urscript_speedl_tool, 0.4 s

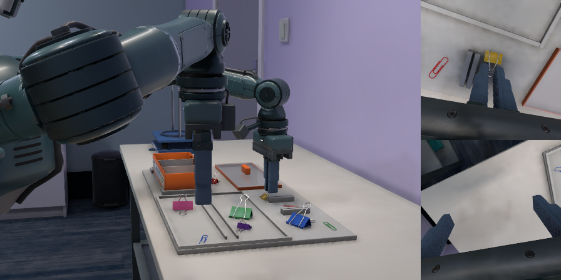R -12 199 751, 0 100 0, -4 0 100, 110. L 135 320 1183, 0 100 1, -31 -1 95, 8. Base. Camera 1157, 0 18 98, 100 0 0

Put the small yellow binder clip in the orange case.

speedl(in_tool([0.000, 0.000, 0.000, 0.00, 0.00, 0.00]), a=5) # right
rq_move(0) # right
speedl(in_tool([0.001, 0.002, -0.082, 0.00, 0.00, 0.02]), a=5) # left
rq_move(240) # left
set_base([0.000, 0.000, 0.000])
